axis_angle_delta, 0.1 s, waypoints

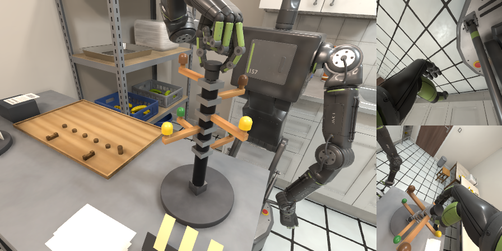R 535 20 1242, -1 2 -100, -8 100 2, 33, tips 16 19 125, 24 64 126, 6 70 126, -10 40 66, -22 39 60. L 43 283 461, -87 5 -49, -47 -39 79, 50, tips 15 -14 125, 21 -79 126, 4 -80 125, -12 -80 122, -28 -82 109. Base. Camera 885 217 1327, -70 -50 -51, -62 78 7

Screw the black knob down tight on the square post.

right position: 0.1 0.0 0.0; rotation: 0.01 -0.01 -1.00 20.4; gripper: 2.5; thumb: 0.0 0.8 -0.1; index: 0.0 -0.1 -0.1; middle: 0.0 -0.4 -0.1; ring: 0.0 0.0 -0.1; little: 0.0 0.0 -0.1
left position: 0.0 0.0 0.0; rotation: 0.48 -0.85 -0.19 0.3; gripper: 5.0; thumb: 0.0 0.1 0.0; index: 0.0 0.0 0.0; middle: 0.0 0.1 0.0; ring: 0.0 0.0 0.0; little: 0.0 0.0 0.0
base: 0.0 0.0 0.0
